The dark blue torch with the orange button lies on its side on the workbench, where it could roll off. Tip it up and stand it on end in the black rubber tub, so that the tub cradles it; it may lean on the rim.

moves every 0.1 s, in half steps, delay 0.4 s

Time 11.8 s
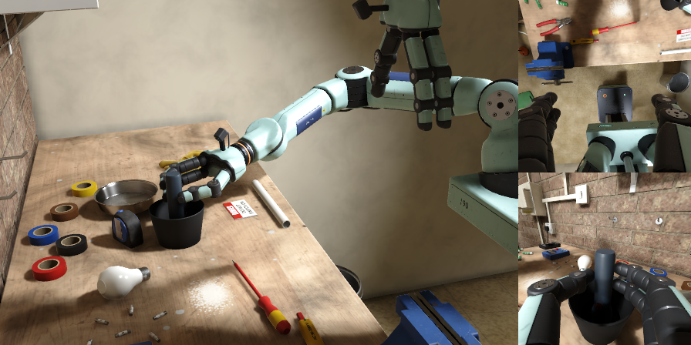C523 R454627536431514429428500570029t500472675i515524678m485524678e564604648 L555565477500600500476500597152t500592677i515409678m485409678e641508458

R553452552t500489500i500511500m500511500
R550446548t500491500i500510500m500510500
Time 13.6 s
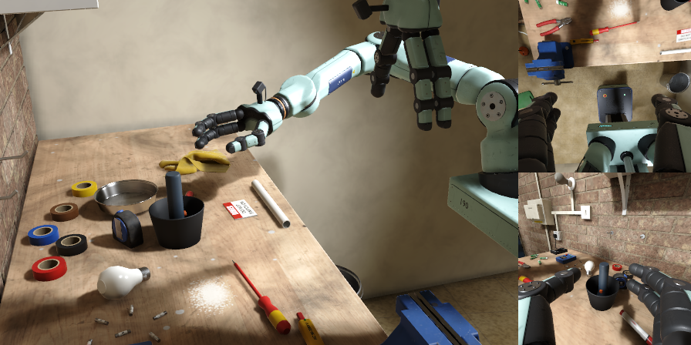C523 R475607557431514429429500570079t500448677i515550678m485550678e586585668 L555565477500600500476500597152t500592677i515409678m485409678e641508458

hold
hold
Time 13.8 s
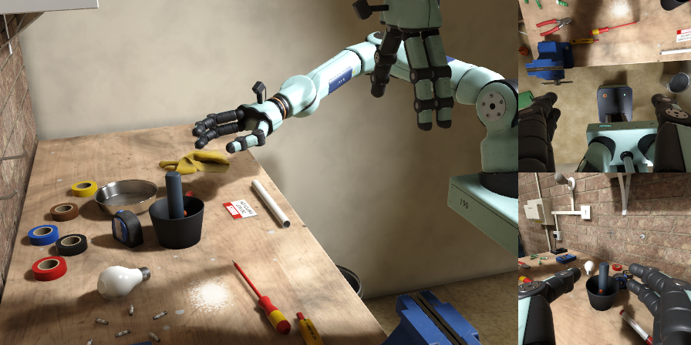C523 R475607557431514429429500570079t500448677i515550678m485550678e586585668 L555565477500600500476500597152t500592677i515409678m485409678e641508458

done
